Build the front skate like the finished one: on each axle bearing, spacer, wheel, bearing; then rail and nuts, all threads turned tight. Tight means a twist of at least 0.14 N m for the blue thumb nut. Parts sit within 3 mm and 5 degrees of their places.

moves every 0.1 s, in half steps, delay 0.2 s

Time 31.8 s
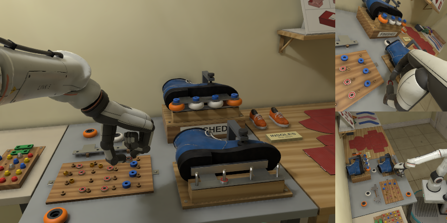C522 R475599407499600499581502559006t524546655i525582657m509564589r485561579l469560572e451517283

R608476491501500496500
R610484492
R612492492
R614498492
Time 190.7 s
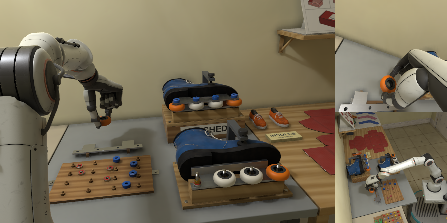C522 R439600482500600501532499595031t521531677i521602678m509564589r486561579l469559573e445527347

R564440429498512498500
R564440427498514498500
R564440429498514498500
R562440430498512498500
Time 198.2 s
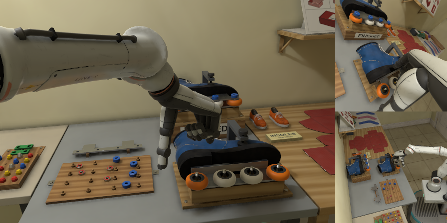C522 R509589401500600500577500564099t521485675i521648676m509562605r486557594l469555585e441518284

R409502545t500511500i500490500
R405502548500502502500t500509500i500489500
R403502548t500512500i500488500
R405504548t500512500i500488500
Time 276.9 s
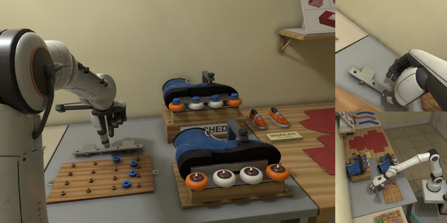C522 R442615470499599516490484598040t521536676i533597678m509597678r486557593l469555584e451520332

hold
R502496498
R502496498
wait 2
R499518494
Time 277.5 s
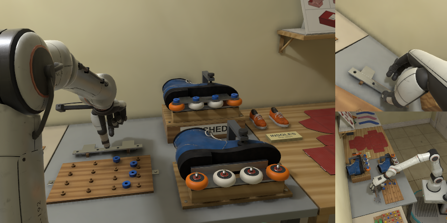C522 R442614470498599516490484598044t521534677i533599678m509599677r486557594l469556585e451520332

R497536492500498500500
R497538494
R499528496
R500520498
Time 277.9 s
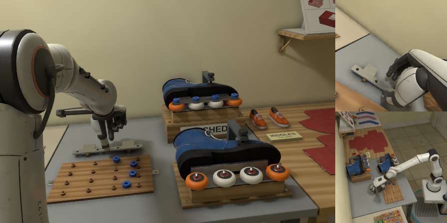C522 R441619470498599516489484598044t521534677i533599678m509599677r486557594l469556585e451520333

R500514498
R502506498
hold
hold
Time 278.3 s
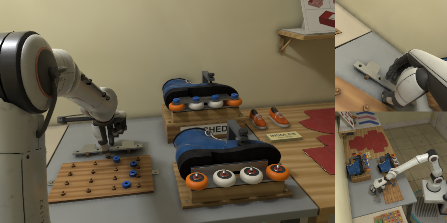C522 R441624470498599516489484598044t521534677i533599678m509599677r486557594l469556585e451521335

hold
hold
R500500498
R500502498
R502498498
hold
hold
R500498498
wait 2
Rt500501500
Rt500506500i500495500m500496501
hold
Rt500505500i500495500m500496500
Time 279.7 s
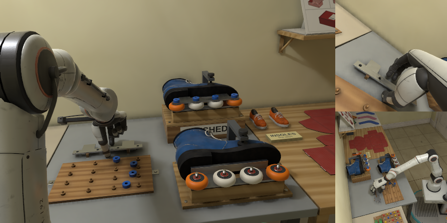C522 R441624470498599516489484598043t521534677i533599678m509599677r486557594l469556585e451521335

Rt500505500i500495500m500494500
Rt500504500i500495500m500494500
Rt500504500i500495500m500495500
Rt500504500i500495500m500494500
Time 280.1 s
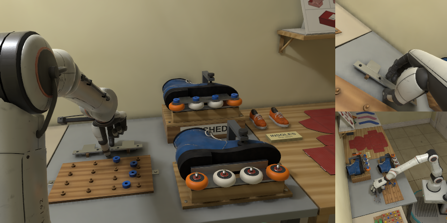C522 R441624470498599516489484598029t522542677i534592678m509592678r486557594l469556585e451521335

Rt500504500i500495500m500494500
Rt500505500i500495500m500494500
Rt500501500i500499500m500499500
Rt500508498i499497499m500497498r500500498l501500499
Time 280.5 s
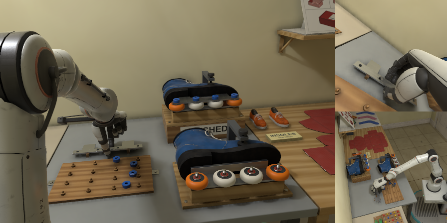C522 R441624470498599516489484598020t522545677i534587678m509586679r486557594l469556585e451521335

Rt501514496i499495498m500494497r500500496l501501496
Rt501519494i499492497m499491496r500500496
Rt501517494r500500496l501501496
Rt501518494i499491497m499490496r500500496l501501497
Rr500500496l501501497
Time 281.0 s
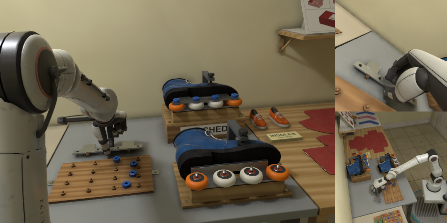C522 R441624470498599516489484598017t522547676i534586678m509585678r486557590l470557581e451521335

Rr500501496l500501497
Rr500501496l500501497
hold
R502494498r500501496l500501497
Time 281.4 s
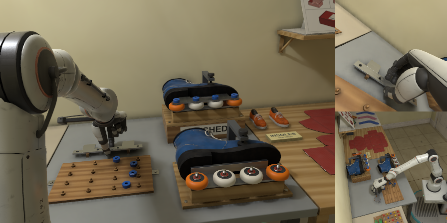C522 R441624470498599516489484598017t522547676i534586678m509585678r486558586l470558577e451521335

R502490498
R500482498r499501497l500501497
R500474498
R511466492r499502498
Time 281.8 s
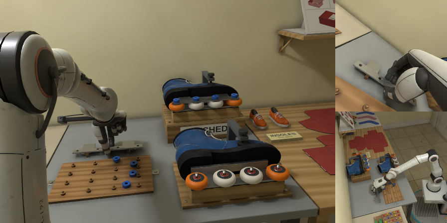C522 R441623470498599516489484598017t522547676i534586678m509585678r486559581l469559574e451521334

R527456481
R545446467
R561440456
R572440448
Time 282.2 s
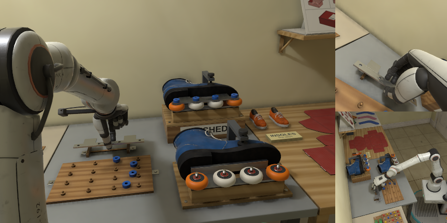C522 R445615467498599516489484598017t522547676i534586678m509585678r485560580l469560572e451519330

R576438448500500500500
R576438448
R576438446
R576438446
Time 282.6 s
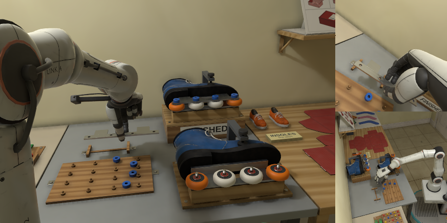C522 R461601456498599517489483598017t522547676i534586678m509585678r485560579l469560572e453516315

R574438448500500498500
R576438448
R576440446
R576440446
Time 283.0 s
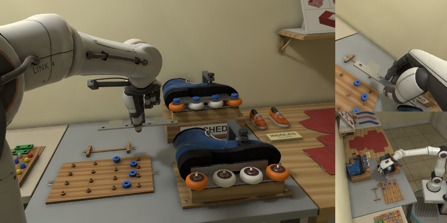C522 R475589446498598518489482598017t522547676i534586678m509585678r485560579l469560572e452515307

R576442448
R579450445
R585462442498502500500
R587476440
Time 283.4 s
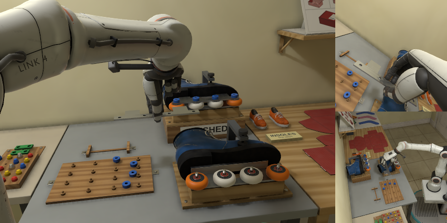C522 R491577435498598518489482598017t522547676i534586678m509585678r485560579l469560572e450515302

R590488437500500498500
R592496437
R590500437
R588508437
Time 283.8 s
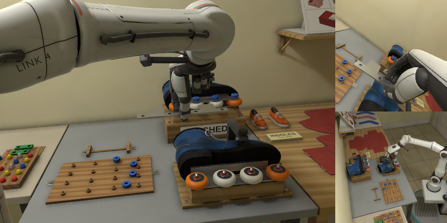C522 R510572422498598519489481598017t522547676i534586678m509585678r485560579l469560572e450515302

R588518437
R579540445498502500500
R567564453
R550576464
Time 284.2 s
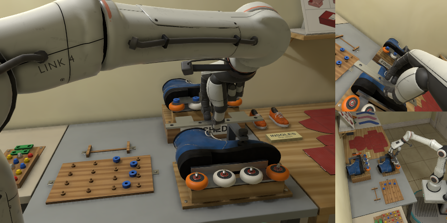C522 R530576407498598520489480597017t522547676i534586678m509585678r485560579l469560572e455515306

R538574473
R529564479
R521550484
R512532490
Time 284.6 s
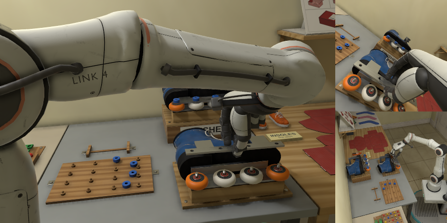C522 R539590402498598519490481598017t522547676i534586678m509585678r485560579l469560572e460516308

hold
hold
hold
hold
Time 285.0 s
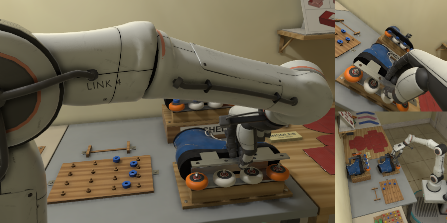C522 R541596400498598519490481598017t522547676i534586678m509585678r485560579l469560572e462516309

hold
R498500500
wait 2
R498500498
R498510500502498500500
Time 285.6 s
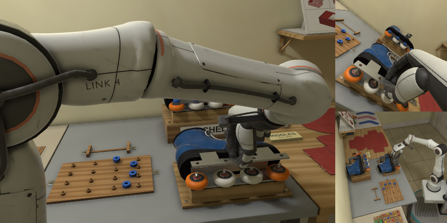C522 R541596400498598519490481598017t522547676i534586678m509585678r485560579l469560572e462516309

R496520501502496500500
R498522500500496502500
R498516500
R498510502
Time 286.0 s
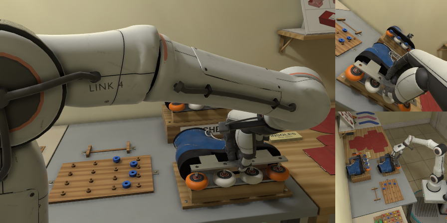C522 R541600400498598519488481597017t522547676i534586678m509585678r485560579l469560572e464516310

R498506502
R498506502
R498506502
R498506500
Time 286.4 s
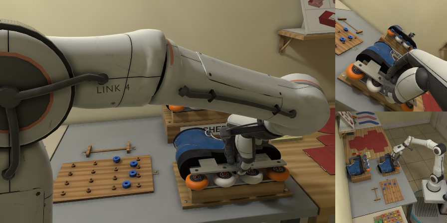C522 R541602401497598519488481597017t522547676i534586678m509585678r485560579l469560572e465517310

R500504500
hold
hold
R498498498
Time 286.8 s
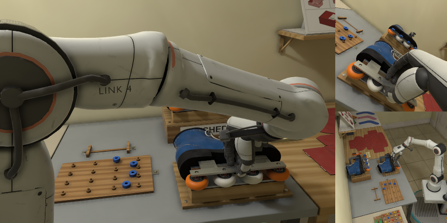C522 R541603401497598519488481597017t522547676i534586678m509585678r485560579l469560572e465517311

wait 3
R499502496506500501500
R499504494514500499500
R501508494514500499500
R501508496512500500500
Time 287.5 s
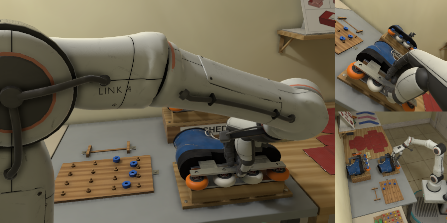C522 R540603401497598521488479597017t522547676i534586678m509585678r485560579l469560572e465517310

R500506498506500501500
R500502498
hold
hold
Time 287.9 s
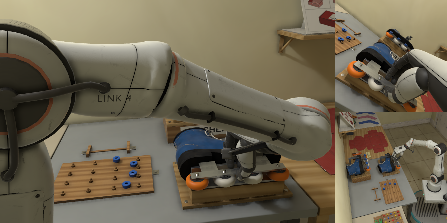C522 R541605401497596529488471595017t522547676i534586678m509585678r485560579l469560572e465517310

Rt501513497i498493498m500493497
R498500498t500504499i499498499m500498499
Rt500499500i500501500m500501500
R500498498t500499500m500501500
R500490498t500498500i501502500m500502500
R499480496t500498500i500503500m500502500
